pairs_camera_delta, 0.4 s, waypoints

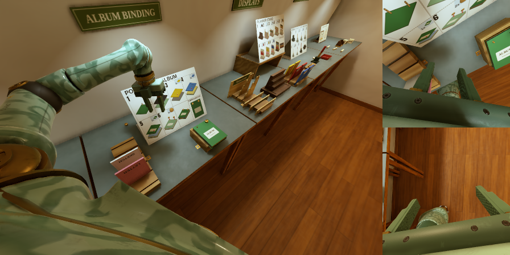R 504 132 109, 27 34 90, 79 45 -41, 110. L -150 -80 553, 11 73 68, 99 0 -16, 45. Base. Head 26 49. Camera 590, 0 -66 -75

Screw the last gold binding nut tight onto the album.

R: position x=+0 y=+0 z=+0 rotation rx=+0.0 ry=+0.1 rz=+0.0 | L: position x=-107 y=+3 z=-12 rotation rx=-3.2 ry=-19.8 rz=-17.8 | base forward=+0 left=+0 turn_left=+0.0 | head pan=-0.1 tilt=+0.0
